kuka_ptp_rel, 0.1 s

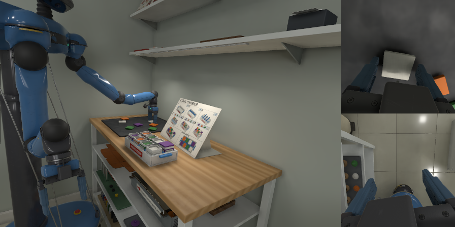R joints 50 -6 128 0 -104 0, 309 -488 825, 20 -24 -95, -76 -65 0, 94. L joints 37 46 53 0 -99 -6, 560 581 825, 0 0 -100, 51 -86 0, 76. Torso joints 600. Base. Camera 563 -1026 1232, 9 97 -20, 99 -8 6

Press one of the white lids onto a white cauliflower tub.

L: PTP_REL {A1 -0.02, A2 0.00, A3 -0.17, A4 0.00, A5 0.16, A6 0.02}
